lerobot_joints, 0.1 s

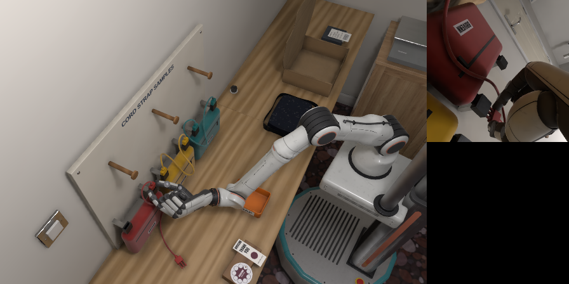R joints -52 55 90 31 -85 -82, 644 622 229, 93 12 35, -12 99 0, 6, tips 18 51 175, 23 92 179, 10 64 89, -14 61 79, -31 59 72. Torso joints 541. Camera 114 1022 1368, 34 -48 -81, -82 -57 0
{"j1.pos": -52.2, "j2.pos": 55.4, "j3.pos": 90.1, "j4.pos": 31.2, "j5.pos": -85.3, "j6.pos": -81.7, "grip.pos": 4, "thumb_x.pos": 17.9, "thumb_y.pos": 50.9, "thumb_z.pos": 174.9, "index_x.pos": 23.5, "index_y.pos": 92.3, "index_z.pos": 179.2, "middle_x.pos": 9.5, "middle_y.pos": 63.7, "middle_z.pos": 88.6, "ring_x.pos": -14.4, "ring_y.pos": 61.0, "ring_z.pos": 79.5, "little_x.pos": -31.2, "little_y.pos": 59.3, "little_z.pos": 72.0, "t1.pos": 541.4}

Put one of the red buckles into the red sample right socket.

{"j1.pos": -52.5, "j2.pos": 52.1, "j3.pos": 92.3, "j4.pos": 30.6, "j5.pos": -78.2, "j6.pos": -82.4, "grip.pos": 0, "thumb_x.pos": 22.7, "thumb_y.pos": 75.0, "thumb_z.pos": 166.0, "index_x.pos": 28.0, "index_y.pos": 55.6, "index_z.pos": 165.1, "middle_x.pos": 9.5, "middle_y.pos": 63.8, "middle_z.pos": 88.6, "ring_x.pos": -15.1, "ring_y.pos": 61.6, "ring_z.pos": 79.8, "little_x.pos": -31.4, "little_y.pos": 59.2, "little_z.pos": 71.5, "t1.pos": 541.0}
